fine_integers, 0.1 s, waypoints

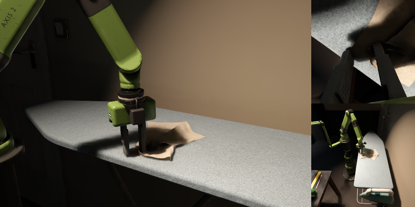R 344 18 883, 0 0 -100, 97 23 0, 32. Camera 266 -715 1251, 18 94 -31, 98 -19 -3
34397,1752,88297,19451,24670,8,3240

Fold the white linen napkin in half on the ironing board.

32424,598,88404,16224,26927,5,3242
